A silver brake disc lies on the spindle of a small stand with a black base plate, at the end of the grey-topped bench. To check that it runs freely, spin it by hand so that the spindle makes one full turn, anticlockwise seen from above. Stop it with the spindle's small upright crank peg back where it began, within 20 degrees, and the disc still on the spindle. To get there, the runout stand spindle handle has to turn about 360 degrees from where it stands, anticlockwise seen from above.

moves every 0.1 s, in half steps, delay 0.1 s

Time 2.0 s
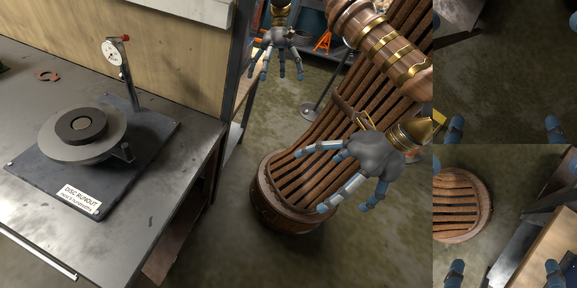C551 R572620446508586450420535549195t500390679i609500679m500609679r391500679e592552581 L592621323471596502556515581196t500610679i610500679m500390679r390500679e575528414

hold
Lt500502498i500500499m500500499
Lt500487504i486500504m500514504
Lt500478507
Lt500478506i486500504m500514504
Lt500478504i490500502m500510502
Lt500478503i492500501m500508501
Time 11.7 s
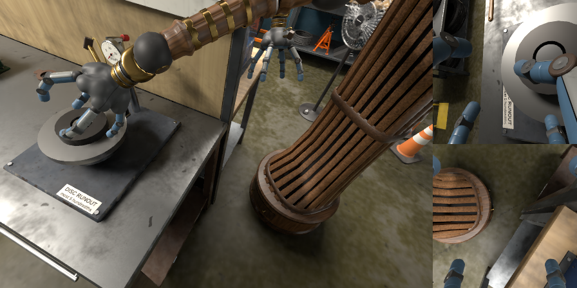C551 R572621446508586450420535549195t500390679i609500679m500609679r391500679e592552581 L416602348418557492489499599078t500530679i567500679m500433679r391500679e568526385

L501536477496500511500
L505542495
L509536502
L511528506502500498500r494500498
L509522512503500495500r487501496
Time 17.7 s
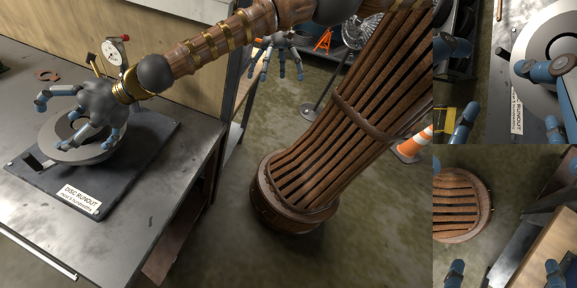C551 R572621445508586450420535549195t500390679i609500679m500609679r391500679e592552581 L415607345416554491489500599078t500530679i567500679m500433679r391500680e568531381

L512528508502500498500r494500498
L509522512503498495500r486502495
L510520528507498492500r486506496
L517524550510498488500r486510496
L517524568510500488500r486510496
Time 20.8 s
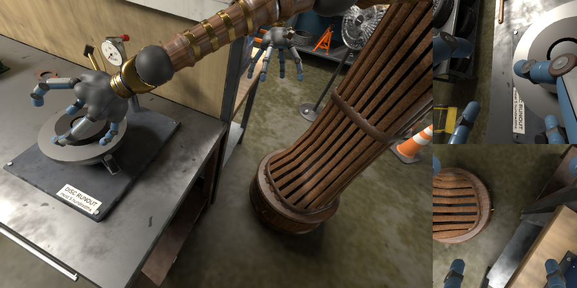C551 R572621445508586450420535549195t500390679i609500679m500609679r391500679e592552581 L415602346417555491489500599078t500530679i567500679m500433679r390500679e568527384

hold
hold
hold
L507520496500500502500
L507540494
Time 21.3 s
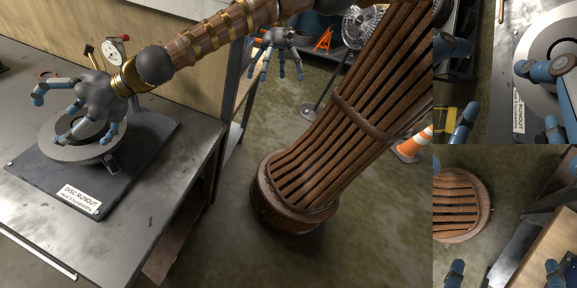C551 R572621446508586450420535549195t500390679i609500679m500609679r391500679e592552581 L415603346416554491489500599078t500530679i567500679m500433679r390500679e568528383

L507544494
L508532498
L511524504500500500500r491501496
L510520510502500498500r487503496
L511518524505498493500r486505496
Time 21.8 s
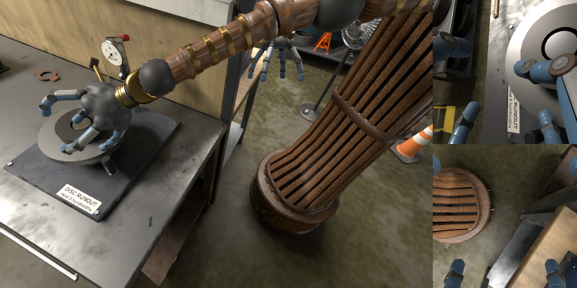C551 R572621445508586450420535549195t500390679i609500679m500609679r391500679e592552581 L416610346418556491489500599078t500530679i567500679m500433679r406497683e569534379

L514518534508498490500r486509496
L513516532507498492500r486510496
L511510520505498497500r486510496
L506480511r486510496
L503454503r486507496e496460519
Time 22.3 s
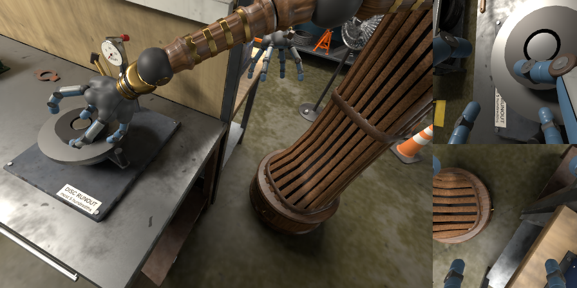C551 R572621446508586450421535549195t500390679i609500679m500609679r391500679e592552581 L418610353422562492488497599078t500530679i567500679m500433679r401506682e569531384

L504458501r486499495e494466511
R506498499 L510478498500500502500r490494497e496490501
Lr495493499e499510496
Lr500496501
L508498498r502498501
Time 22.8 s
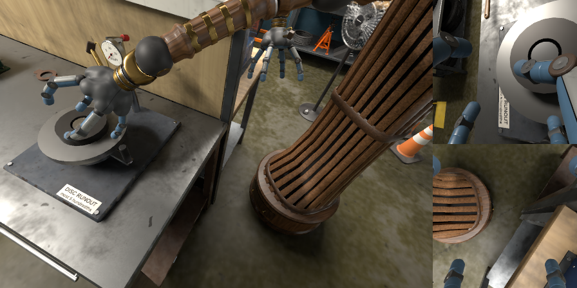C551 R572621446508586450420535549195t500390679i609500679m500609679r391500679e592552581 L418605353422562492488497599078t500530679i567500679m500433679r388501678e568526386

hold
L506494499t500516501i491500500m500509500r534499504
L503476497500500500500t500529500i496500500m500503500r543500502
L505456493501500496500t500535500i504500500m500496500r530500500
L513432487502498489500t500528499i513500500m500488500r508500496
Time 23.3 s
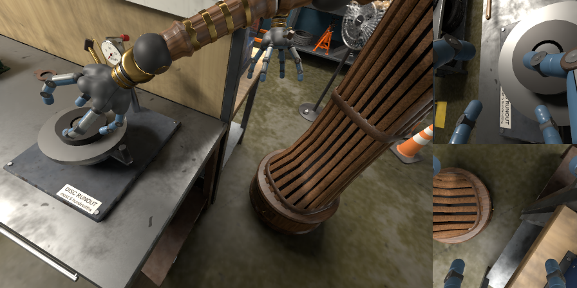C551 R572621446508586450420535549195t500390679i609500679m500609679r391500679e593552581 L417602352422562492488497599095t500551680i563500679m500437679r424500682e568525386

L528420478502498481500t500523499i517500500m500484500r492500497
L547424471501498475500t500520499i518500499m500482499r486500498e497438505
L565442461502496473500t500519500i518500500m500482500r483500500
L575464457502494473500t500518500i518500500m500482500r482500500
L580484454502496473500t500517500i518500500m500482500r482500500
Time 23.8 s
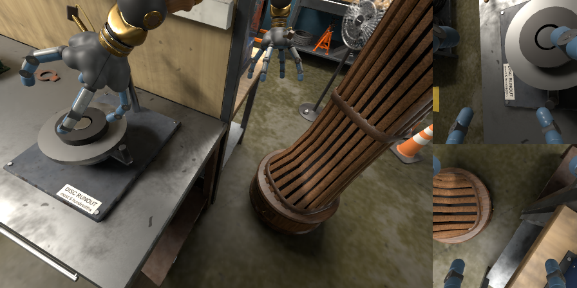C551 R572621446508586450420535549195t500390679i609500679m500609679r391500679e592552581 L428585345435576492485497599157t500589679i588500679m500412679r412500679e567509391

L584498453503496475500t500517500i517500500m500482500r483500500
L584504455501496477500t500512500i513500499m500487499r487500499e500476502
L585510457502498479500
L581508458502498481500t500502500i502500500m500498500r498500500
L568508467500498484500
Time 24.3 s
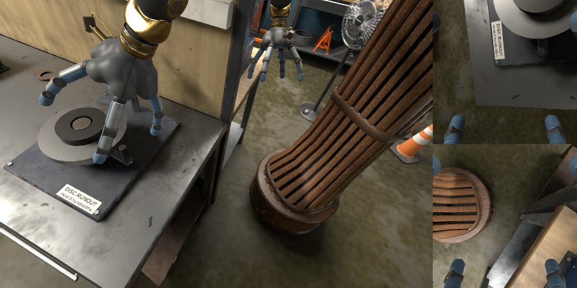C551 R572621446508586450420535549195t500390679i609500679m500609679r391500679e592552581 L451586334452587492482499598196t500610679i609500679m500391679r391500679e569498395

L548506477499498488500
L528504488
hold
L503500497502500498500
hold
